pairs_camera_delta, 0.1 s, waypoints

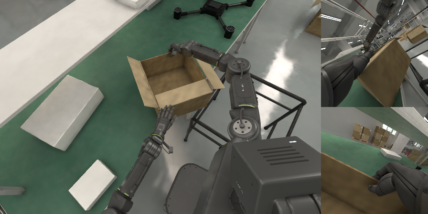R 61 -339 1078, -35 38 86, -31 -91 28, 1, tips 13 30 104, 19 43 106, 3 44 106, -11 43 102, -23 45 92. L 42 81 865, 27 -5 96, -22 97 11, 25, tips 47 -87 62, 23 -121 81, 4 -129 86, -15 -121 82, -34 -103 72. Camera 979, -4 -45 -89

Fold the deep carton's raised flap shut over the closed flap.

R: position x=+0 y=-1 z=+0 rotation rx=-0.3 ry=-0.1 rz=+0.4 grip=-1 thumb thumb_x=+1 thumb_y=+15 thumb_z=-6 index index_x=-1 index_y=-8 index_z=-3 middle middle_x=+0 middle_y=-2 middle_z=-1 ring ring_x=+0 ring_y=-3 ring_z=-2 little little_x=+1 little_y=-1 little_z=+0 | L: position x=-62 y=+31 z=+6 rotation rx=+0.4 ry=+0.0 rz=+0.6 grip=+1 index index_x=+0 index_y=+0 index_z=+0 middle middle_x=-1 middle_y=+0 middle_z=-1 ring ring_x=+0 ring_y=-1 ring_z=-1 little little_x=+0 little_y=+0 little_z=+0
